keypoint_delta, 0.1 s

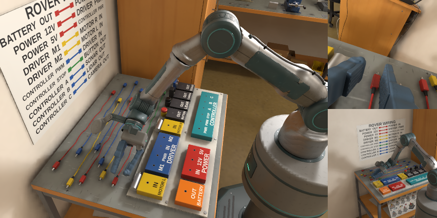R -121 680 481, -29 43 -86, -96 -8 28, 26. Base. Camera 726, 4 65 76, 100 -5 0

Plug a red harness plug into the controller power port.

R496506497494500501506501497 B500500500
